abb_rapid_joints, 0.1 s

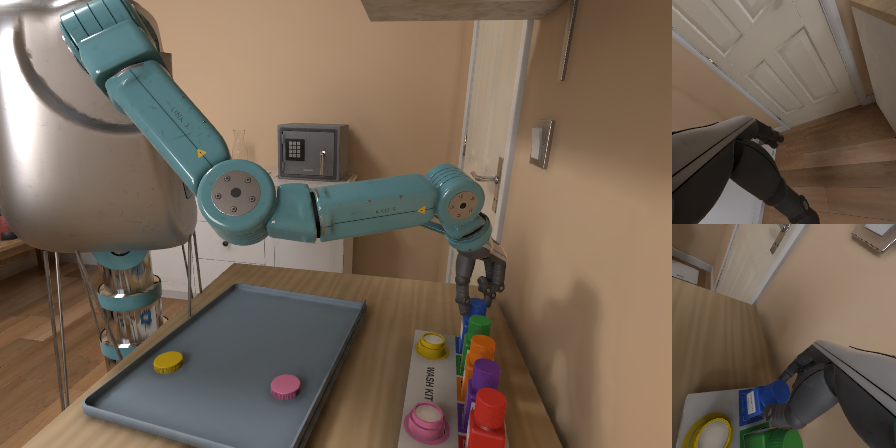R joints 32 35 -2 67 46 -63 -24, 557 -457 113, -1 -1 -100, 99 17 -1, 24, tips 15 20 125, 15 74 126, 7 43 74. L joints -25 52 -4 117 21 -44 35, 335 368 44, 0 0 -100, -100 0 0, 96, tips 15 12 123, 21 -106 124, 4 -106 125. Torso joints 382. Base. Camera 111 -915 419, 37 89 -28, 93 -38 2
T_ROB_R: MoveAbsJ [32.2,35.5,-2.1,66.8,45.7,-63.3,-23.8], vmax, fine, tool0;
T_ROB_R: g_MoveTo 23.8;
T_ROB_R: Set_thumb [15.3,19.6,124.7];
T_ROB_R: Set_index [15.2,73.8,125.9];
T_ROB_R: Set_middle [6.6,43.1,74.3];
T_ROB_L: MoveAbsJ [-24.6,51.7,-4.4,117.2,21.0,-44.3,35.0], vmax, fine, tool0;
T_ROB_L: g_MoveTo 96.0;
T_ROB_L: Set_thumb [15.2,11.9,123.1];
T_ROB_L: Set_index [21.2,-105.6,124.2];
T_ROB_L: Set_middle [4.1,-106.2,125.3];
Set_torso [381.8];
Set_base [0.0,0.0,0.0];

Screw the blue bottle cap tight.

T_ROB_R: MoveAbsJ [43.3,36.7,-5.9,48.2,62.3,-69.7,-58.4], vmax, fine, tool0;
T_ROB_R: g_MoveTo 24.3;
T_ROB_R: Set_thumb [15.3,19.5,124.7];
T_ROB_R: Set_index [15.2,73.7,125.9];
T_ROB_R: Set_middle [6.6,43.2,74.5];
Set_base [0.0,-0.1,0.0];
